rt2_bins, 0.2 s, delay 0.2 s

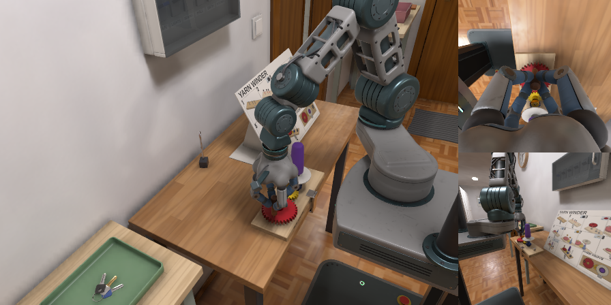R 323 132 862, 0 -3 -100, 71 -71 2, 13, tips 0 -15 156, 17 0 156, 0 17 157, -16 0 156. Base. Camera 56 713 1500, 45 -66 -60, -85 -52 -7

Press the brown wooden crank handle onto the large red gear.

0 128 128 128 128 128 128 255 128 128 128 128 128 128 128 128 128 128 128 128 128 128 128
